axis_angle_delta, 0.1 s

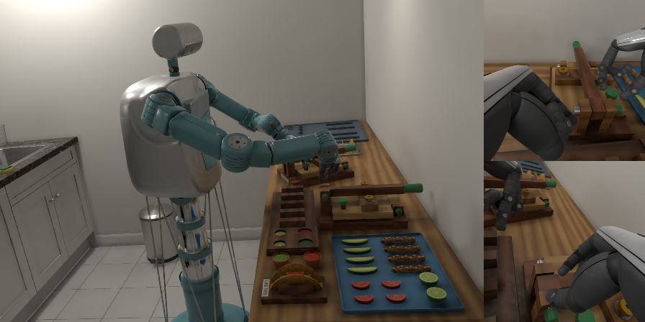R 552 -102 164, -29 25 -92, 62 79 3, 13, tips 15 27 124, 15 67 125, 6 43 74. L 479 -4 181, 12 -66 -74, -96 -25 7, 0, tips 21 -44 80, 17 -46 124, 6 -44 75. Base. Camera 532 -1556 734, -17 93 -31, 98 15 -11

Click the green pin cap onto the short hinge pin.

right position: -0.2 0.8 0.0; rotation: -0.17 -0.47 0.86 17.4; gripper: 1.3; thumb: 0.0 0.0 0.0; index: 0.0 0.0 0.0; middle: 0.0 0.0 0.0
left position: 0.0 0.0 0.0; thumb: 0.0 0.0 -0.1; index: 0.0 -0.1 0.1; middle: 0.0 0.1 0.0
base: 0.0 0.0 0.0
